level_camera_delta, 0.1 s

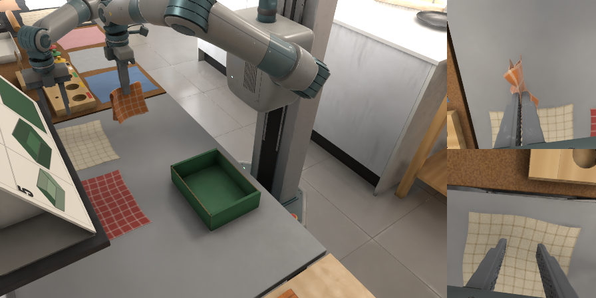R -535 676 985, 1 100 0, 86 -1 50, 50. L -308 607 1035, 0 100 0, 55 0 -84, 3. Base. Camera 1549, 3 64 77, 100 -4 0

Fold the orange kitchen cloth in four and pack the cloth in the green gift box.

R500500500 L500500500500500500497 B500500500
